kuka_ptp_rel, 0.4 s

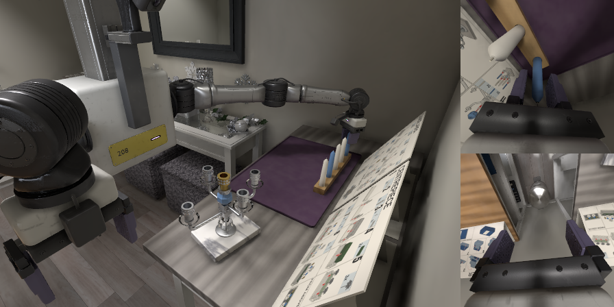R joints 111 57 -87 98 -76 108 -136, 500 -340 332, 0 0 -100, 0 100 0, 94. L joints 85 57 -86 34 -91 87 -153, 558 686 108, 0 0 -100, -77 64 0, 35. Torso joints 357. Base. Camera 779 -399 593, -55 68 -48, 79 62 -2

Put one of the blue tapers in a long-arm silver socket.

L: PTP_REL {A1 -0.01, A2 -0.06, A3 0.00, A4 -0.14, A5 0.01, A6 0.03, A7 -0.08}
L: GRIP(13.5)
